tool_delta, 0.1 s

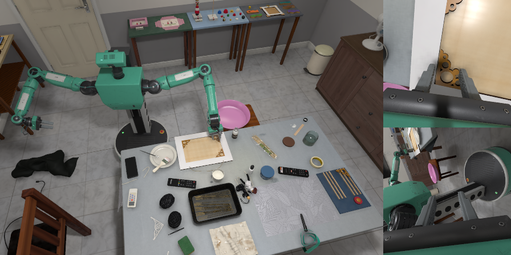R -1058 1364 1067, 87 47 13, -46 88 -6, 42. L 182 1524 1060, 15 98 -11, -97 12 -19, 46. Base. Camera 1545, -1 80 61, 100 1 0

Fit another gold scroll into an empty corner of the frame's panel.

R500500500500500500500 L497496500 B500500500
